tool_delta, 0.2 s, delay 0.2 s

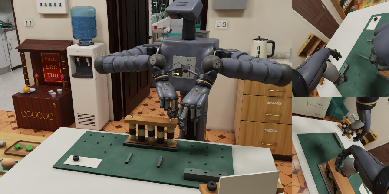R 94 463 1052, 0 100 0, 36 0 -93, 17, tips 15 29 124, 24 62 125, 7 61 125, -11 42 56, -22 42 51. L 149 438 915, 0 100 0, 69 0 72, 65, tips 15 -7 124, 23 -86 125, 6 -86 125, -10 -40 66, -22 -39 60. Base. Camera 630, -1 35 94, 100 2 0

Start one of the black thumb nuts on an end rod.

R500500509500500500485t503528489i497485495m499488495r500500500l501499501 L500500500500500500501t500500500i500499500m500499500l500500500 B500500500
